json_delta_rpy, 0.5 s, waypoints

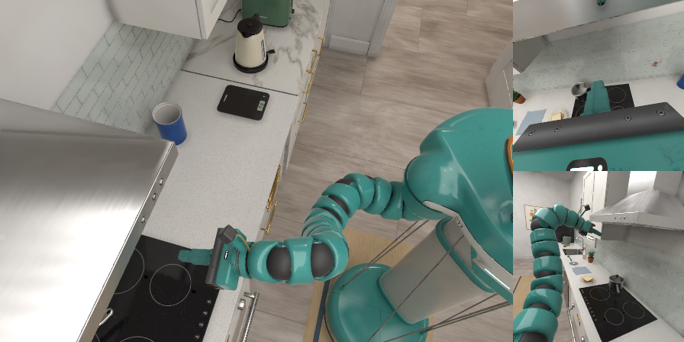R 764 -279 1555, 73 -58 -36, -62 -78 1, 0. Camera 747 -1 2325, -24 -44 -87, -88 48 0

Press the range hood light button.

{"arm": {"position": {"x": -2.0, "y": -3.1, "z": 5.6}, "rotation": {"roll": -0.4, "pitch": -0.6, "yaw": -0.3}}}
